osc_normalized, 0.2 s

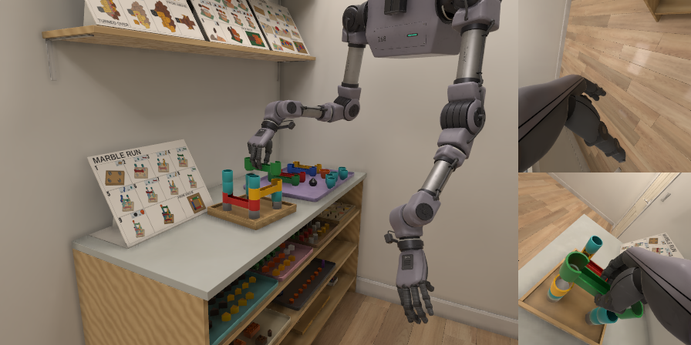R 430 -289 920, 1 -1 -100, 93 36 1, 22, tips 15 29 124, 22 66 125, 5 66 125, -12 43 56, -28 40 51. L 324 352 662, -40 37 -84, -91 -28 31, 96, tips 15 12 123, 26 -105 124, 5 -106 125, -16 -106 122, -40 -102 103. Base. Camera 1120 863 1224, -49 -84 -24, -86 51 0

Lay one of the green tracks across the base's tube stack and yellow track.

[-0.020, -0.007, -0.070, -0.010, -0.021, 0.014, 0.86, 0.000, 0.000, 0.000, 0.000, 0.000, 0.000, 0.000, 0.000, 0.000, 0.000, 0.000, 0.000, 0.000, 0.000, 0.000, 0.000, 0.000, 0.000, 0.000, 0.000, 0.000, -1.00, 0.000, 0.000, 0.000, 0.000, 0.000, 0.000, 0.000, 0.000, 0.000, 0.000, 0.000, 0.000, 0.000, 0.000, 0.000, 0.000, 0.000, 0.000]
